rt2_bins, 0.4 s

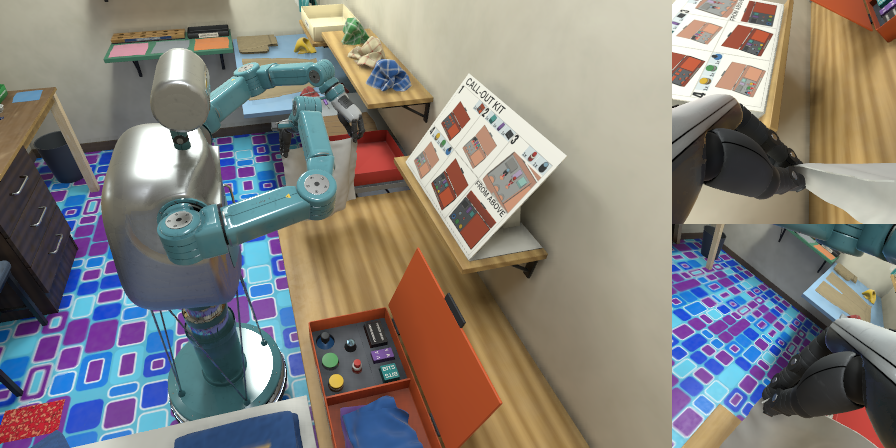R 335 186 310, -18 1 -98, -10 99 3, 0, tips 14 41 126, 22 48 125, 8 50 126. L 564 193 327, 25 0 -97, -49 86 -13, 0, tips 15 -40 125, 22 -50 126, 6 -46 125. Base. Camera 234 -949 1012, 17 73 -66, 97 -23 0

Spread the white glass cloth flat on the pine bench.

0 124 141 128 126 127 125 255 128 128 128 128 128 128 128 128 128 128 136 118 132 124 120 254 128 128 128 128 128 128 128 128 128 128 128 128
